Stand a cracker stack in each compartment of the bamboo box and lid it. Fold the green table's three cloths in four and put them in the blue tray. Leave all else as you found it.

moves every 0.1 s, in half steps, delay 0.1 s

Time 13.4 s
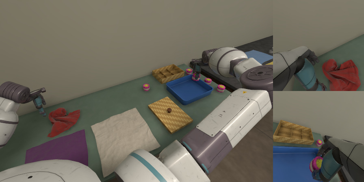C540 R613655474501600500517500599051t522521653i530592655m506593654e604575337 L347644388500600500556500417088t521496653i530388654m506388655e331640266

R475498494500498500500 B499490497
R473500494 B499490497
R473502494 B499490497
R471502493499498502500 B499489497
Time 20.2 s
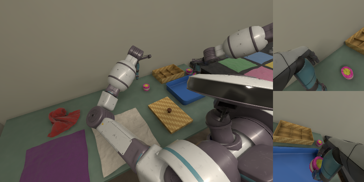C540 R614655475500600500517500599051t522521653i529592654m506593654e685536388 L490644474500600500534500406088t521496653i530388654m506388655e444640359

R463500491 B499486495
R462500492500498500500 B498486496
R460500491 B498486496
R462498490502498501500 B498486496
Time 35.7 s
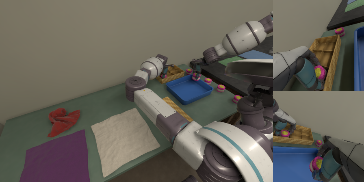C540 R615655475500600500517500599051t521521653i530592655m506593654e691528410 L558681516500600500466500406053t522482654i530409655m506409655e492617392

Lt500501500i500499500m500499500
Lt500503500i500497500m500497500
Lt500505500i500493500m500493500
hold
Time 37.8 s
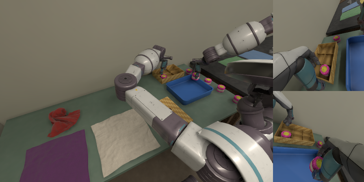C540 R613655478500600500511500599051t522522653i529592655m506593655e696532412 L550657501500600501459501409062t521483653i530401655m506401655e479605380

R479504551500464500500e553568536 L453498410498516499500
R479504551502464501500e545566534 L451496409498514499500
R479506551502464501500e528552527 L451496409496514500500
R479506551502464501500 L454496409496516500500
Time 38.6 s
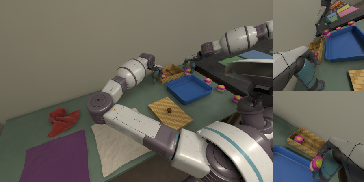C540 R605657498501600500461501592051t522522653i529592655m507593655e706552425 L533655463500600501440501420062t521483653i530401655m506401655e453609348

R479506551501464503500 L531504403497522501500e478502450
R481508552499466502500 L536508404496522500500e482508458
R478506553500466500500 L536506407497524498500e484506459
R479506551502464501500 L536508404497524498500
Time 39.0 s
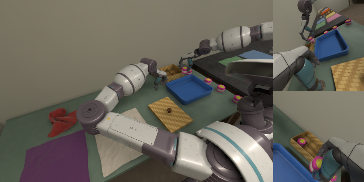C540 R600658509500600500438501579051t522522653i529592655m507593655e704558430 L537655443499600501428500430062t521483653i530401655m506401655e448609336

R479504551502464501500 L536504404498522499500
R480504549500464500500 L537504405498522499500e487508461
R480506549500464500500 L537506409498522499500e489504465
R479508551501464503500 L531506418498520499500e490506467
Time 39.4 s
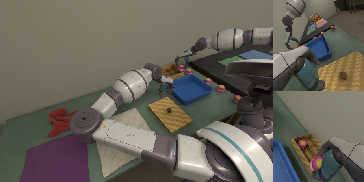C540 R596659520501600500420501560051t522522653i529592655m507593655e703572438 L545656423499600501418500443062t521483653i530401655m506401655e445611327

R480512549501466503500 L525506435497516498500e494504477
R482516543500468500500 L518504454497512498500
R488522530500478500500 L511502476
R493530515502490501500t500505499i500496499m500497499
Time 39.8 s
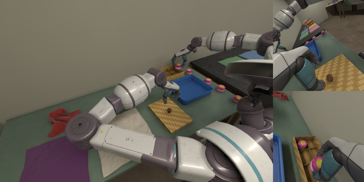C540 R592661530500600499408500538051t522522653i529592655m507593655e696586446 L550657409500600501412500453062t521483653i530401655m506401655e443611322

R500522504
R500506500
hold
hold
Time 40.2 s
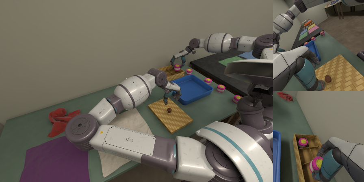C540 R591666532500600500406500534051t522521653i529592654m506593654e694589448 L551657408500600500411500454062t521483653i530401655m506401655e443612322

R504508498
R507518497
R507528497
R504534498
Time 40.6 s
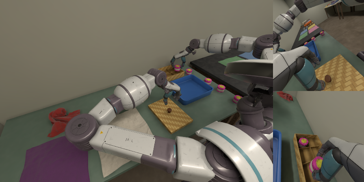C540 R592667531500600500406500534051t522521653i529592654m506593654e695590448 L551657408500600500411500454062t521483653i530401655m506401655e443612322

R501538498
R500540500
R499538502
R499534502
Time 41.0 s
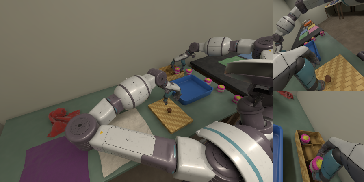C540 R592675531500600500406500534051t522521653i529592654m506593654e695593448 L551657408500600500411500454062t521483653i530401655m506401655e443612322

R500524500
R501518498
R500508500
hold
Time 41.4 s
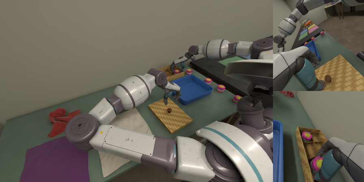C540 R592681531500600500406500534051t522521653i529592654m506593654e695596449 L551657408500600500411500454062t521483653i530401655m506401655e443612322

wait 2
R500500500t500503500i500499500m500499500
Rt500501500i500499500m500499500
Rt500499500i500501500m500501500
hold
Rt500499500i500501500m500502500
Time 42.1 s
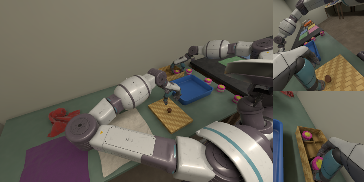C540 R592681531500600500406500534053t522520653i530592655m506593655e695596449 L551657408500600500411500454062t521483653i530401655m506401655e443612322

Rt500499500i500502500
Rt500497500i500503500m500503500
hold
Rt500499500i500503500m500502500
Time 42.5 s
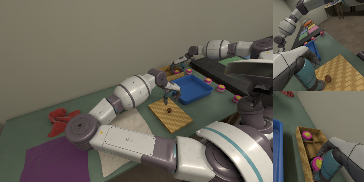C540 R592681531500600500406500534058t522517653i530596655m506597655e695596449 L551657408500600500411500454062t521483653i530401655m506401655e443612322

hold
Rm500501500
Ri500501500
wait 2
R500488500
R500476500
R500462500
R501460498
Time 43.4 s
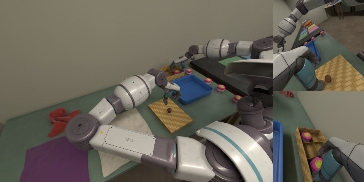C540 R592679531500600500406500534060t522517653i530598655m506598655e695595449 L551657408500600500411500454062t521483653i530401655m506401655e443612322

R501460498
R500466500
R500480500
hold
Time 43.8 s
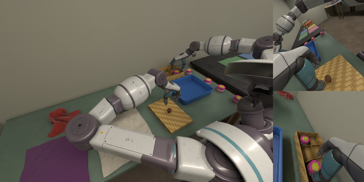C540 R592671531500600500406499534060t522517653i530598655m506598655e696592448 L551657408500600500411500454062t521483653i530401655m506401655e443612322

hold
hold
R509480494t500499500i500502500m500502500
R520460484t500495500i500505500m500505500
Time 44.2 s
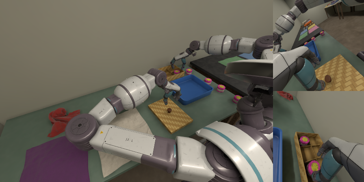C540 R592670531500600500406500534060t522517653i530598655m506598655e696591448 L551658408500600500411500454062t521483653i530401655m506401655e443612322

R541448469500498500500t500492500i500508500m500508500
R560456455t500490500i500510500m500510500
R575470446498496499500
R582486443498494499500
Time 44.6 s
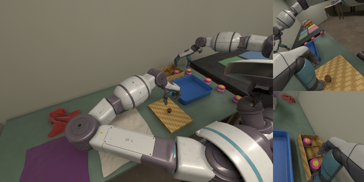C540 R602660524500600501406500533079t521508653i530608655m506608655e705587443 L551657408500600500411500454062t521483653i530401655m506401655e443612322

R584494440
R584496440498496499500
R584496440498496499500
R585496438498494499500
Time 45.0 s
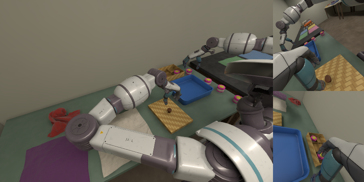C540 R619658511500600501405500530083t521506653i530610655m506610655e724589432 L551657408500600500411500454062t521483653i530401655m506401655e443612322

R585496438
R584496440497496501500
R582498436497496501500
R578500431498494499500
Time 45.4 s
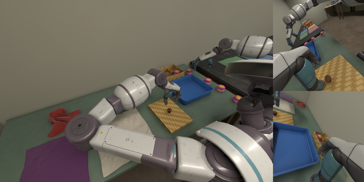C540 R636657498499600501404499527083t521506653i530610655m506610655e741596418 L551657408500600500411500454062t521483653i530401655m506401655e443612322

R570504424
R565506421498496499500
R562506418498496499500
R561506416498496499500
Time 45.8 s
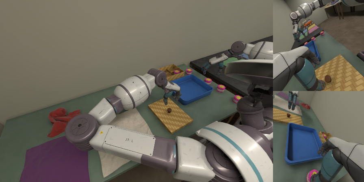C540 R651658482500600501403499524083t521506653i530610655m506610655e756609403 L551657408500600500411500454062t521483653i530401655m506401655e443612322

R560506415
R560506415497496498500e535582420
R560508415
R560508415497496498500
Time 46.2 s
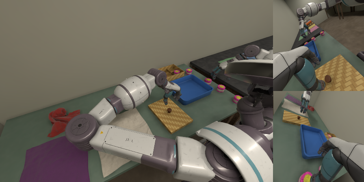C540 R663659464500600501402500522083t521506653i530610655m506610655e764628386 L551657408500600500411500454062t521483653i530401655m506401655e443612322

R558506416497496501500
R561506416
R561508416498496499500e504568412
R558510416
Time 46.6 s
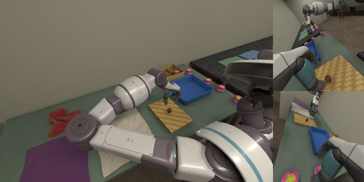C540 R675660447499600501402499520083t521506653i530610655m506610655e768646368 L551657408500600500411500454062t521483653i530401655m506401655e443612322

R554518423497496498500
R547530435
R528538461
R511538486
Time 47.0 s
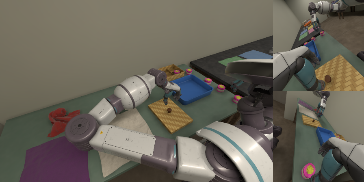C540 R685665432499600501402499517083t521506653i530610655m506610655e766659349 L551657408500600500411500454062t521483653i530401655m506401655e443612321

R501524498
hold
hold
R500500500
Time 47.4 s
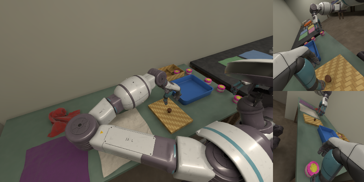C540 R686669431500600500402500517083t521506653i530610655m506610655e766662345 L551657408500600500411500454062t521483653i530401655m506401655e443612322

R500502500
R500510500
R500522500
R502534501
R501542503
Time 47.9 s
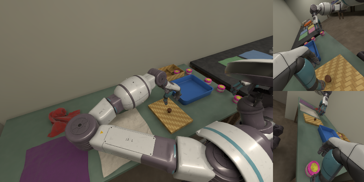C540 R686671431500600500401500517083t521506653i530610655m506610655e766662345 L551657408500600500411500454062t521483653i530401655m506401655e443612322

R499544502e499504483
R499540502
R502532501
R500522500
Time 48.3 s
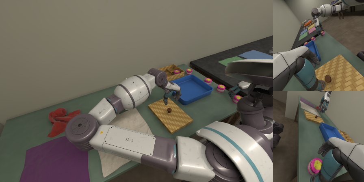C540 R686680431500600500401500517083t521506653i530610655m506610655e765664341 L551657408500600500411500454062t521483653i530401655m506401655e443612322

R500512500
hold
hold
hold
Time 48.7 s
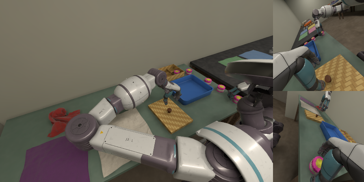C540 R686683431500600500402500517083t521506653i530610655m506610655e765665340 L551657408500600500411500454062t521483653i530401655m506401655e443612322

Rt500506500i500496500m500497500
Rt500507500i500495500m500495500
Rt500507500i500495500
Rt500505500i500495500m500495500
Rt500504500i500495500m500495500
Rt500504500i500495500m500495500
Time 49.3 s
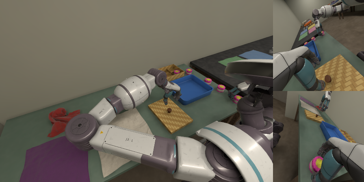C540 R686683431500600500402500517070t522514653i530604655m506605655e765665340 L551657408500600500411500454062t521483653i530401655m506401655e443612322

Rt500504500i500495500m500495500
Rt500504500i500495500m500495500
Rt500504500i500495500m499495500
Ri500495500m499495500
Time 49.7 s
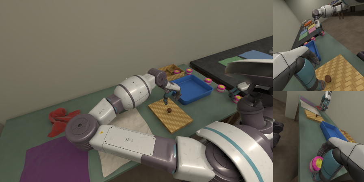C540 R686683431500600500402500517059t522518653i530597655m506598655e765665340 L551657408500600500411500454062t521483653i530401655m506401655e443612322

Rt500503500i500495500m500495500
Rt500499500i501500500m500495500
Ri500499500m500499500
Rt500504500i500498500
Rt500508499i500496499m500499499
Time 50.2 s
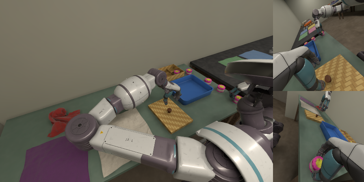C540 R686683431500600500402500517053t522519653i530593655m506593655e765665340 L551657408500600500411500454062t521483653i530401655m506401655e443612322

hold
Ri500496499m500497499
Ri500495500
hold
Rt500506500
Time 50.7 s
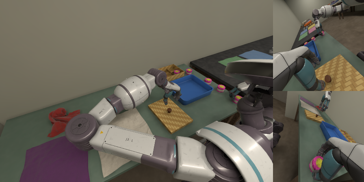C540 R686683431500600500402500517051t522521653i530592654m506593654e765665340 L551657408500600500411500454062t521483653i530401655m506401655e443612322

hold
R500488500
R500466500
R500440500
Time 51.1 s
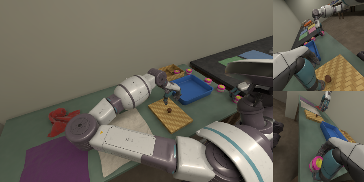C540 R686682431500600500402500517051t521520653i530592655m506593654e765664340 L551657408500600500411500454062t521483653i530401655m506401655e443612322

R500416500
R489410510
R473418528
R456444550
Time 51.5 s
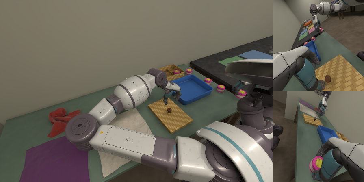C540 R685667432500600501402500517051t521520653i530592655m506593654e766661348 L551657408500600500411500454062t521483653i530401655m506401655e443612322

R442474568500498500500e508428588
R434494574
R432500575
R432500575
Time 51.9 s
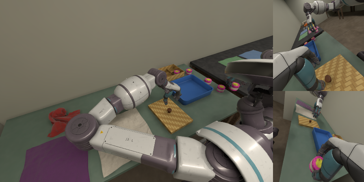C540 R674659445501600500401501516051t521520653i530592655m506593654e768646366 L551657408500600500411500454062t521483653i530401655m506401655e443612322

R432502575502498501500
R432502575
R431500577
R431500577
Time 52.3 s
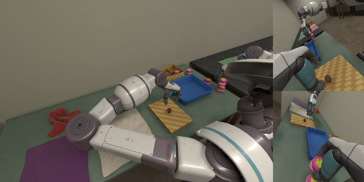C540 R660659460501600499401501515051t521520653i530592655m506593654e765629385 L551657408500600500411500454062t521483653i530401655m506401655e443612322

R432502575
R432502575502498501500
R432500575e442424579
R431502577t502507499i499496499m500498500
